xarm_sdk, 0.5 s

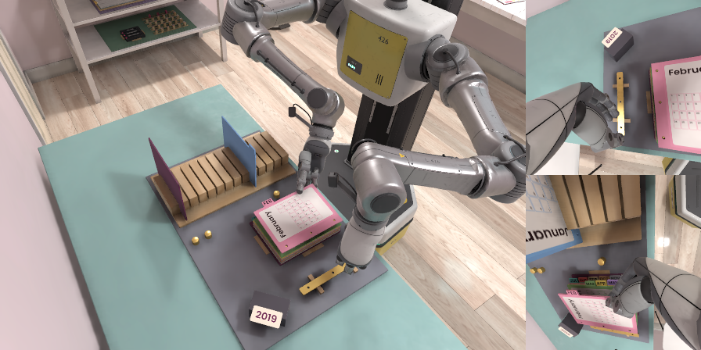R 600 201 69, 81 57 -16, -9 -16 -98, 0, tips 18 46 133, 18 58 135, 7 48 67, -11 47 60. L 634 402 94, -51 -23 -83, -75 -36 56, 32, tips 15 -27 134, 25 -75 135, 7 -75 135, -11 -44 71. Base. Camera 1092 633 853, -43 -51 -75, -77 64 1
right.set_servo_cartesian([599.8, 200.9, 69.0, -99.5, -4.4, -54.1])
right.set_gripper_position(0)
right.move_thumb(17.9, 45.7, 132.9)
right.move_index(17.9, 57.6, 135.1)
right.move_middle(7.2, 48.5, 67.5)
right.move_ring(-10.8, 47.0, 60.2)
left.set_servo_cartesian([634.3, 401.6, 94.0, 146.2, 0.6, -64.8])
left.set_gripper_position(264)
left.move_thumb(14.6, -26.5, 134.3)
left.move_index(25.4, -75.1, 135.1)
left.move_middle(6.6, -74.7, 135.3)
left.move_ring(-10.8, -43.6, 71.2)
base.move(0.0, 0.0, 0.0)

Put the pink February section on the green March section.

right.set_servo_cartesian([600.6, 201.1, 67.1, -101.3, -6.3, -53.9])
right.move_thumb(20.9, 82.7, 110.8)
right.move_index(27.9, 14.4, 104.2)
right.move_middle(7.2, 48.3, 67.8)
right.move_ring(-10.8, 46.4, 60.3)
left.set_servo_cartesian([634.3, 401.7, 94.0, 146.2, 0.7, -64.8])
left.set_gripper_position(265)
left.move_thumb(14.5, -26.4, 133.9)
left.move_index(25.4, -75.3, 135.2)
left.move_middle(6.6, -75.5, 135.4)
left.move_ring(-10.8, -44.0, 71.4)
base.move(-0.1, -0.1, 0.0)
